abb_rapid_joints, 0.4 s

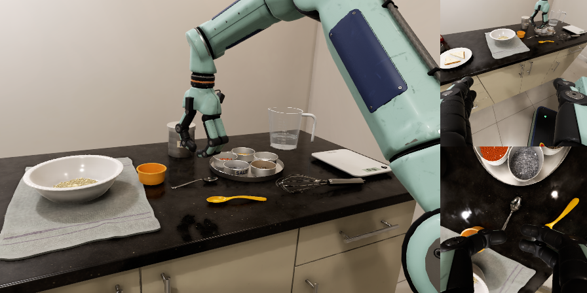R joints 26 26 -10 74 -33 79 147, 550 -623 101, 5 0 -100, -93 37 -5, 22, tips 0 -23 158, 15 21 160, -15 21 160. L joints -4 1 -4 126 35 50 -24, 494 83 226, 30 -76 -58, -91 -40 6, 152, tips 0 92 177, 15 -91 178, -15 -91 178. Torso joints 475. Camera 214 133 388, 33 -89 -31, -94 -35 3
T_ROB_R: MoveAbsJ [26.2,26.3,-10.1,73.7,-33.3,78.9,147.3], vmax, fine, tool0;
T_ROB_R: g_MoveTo 21.7;
T_ROB_R: Set_thumb [0.0,-23.1,158.2];
T_ROB_R: Set_index [15.2,21.1,159.8];
T_ROB_R: Set_middle [-15.2,21.1,159.8];
T_ROB_L: MoveAbsJ [-4.5,1.1,-3.6,126.3,35.2,50.2,-24.1], vmax, fine, tool0;
T_ROB_L: g_MoveTo 152.3;
T_ROB_L: Set_thumb [0.0,92.1,176.5];
T_ROB_L: Set_index [15.2,-90.6,178.0];
T_ROB_L: Set_middle [-15.2,-90.6,178.0];
Set_torso [474.9];

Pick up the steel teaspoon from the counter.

T_ROB_R: MoveAbsJ [21.7,33.0,-15.4,68.7,-36.0,80.9,164.9], vmax, fine, tool0;
T_ROB_R: g_MoveTo 21.9;
T_ROB_R: Set_thumb [0.0,-23.0,158.2];
T_ROB_R: Set_index [15.2,21.4,160.0];
T_ROB_R: Set_middle [-15.2,21.4,160.0];
T_ROB_L: MoveAbsJ [-4.5,1.1,-3.6,126.3,35.2,50.3,-24.1], vmax, fine, tool0;
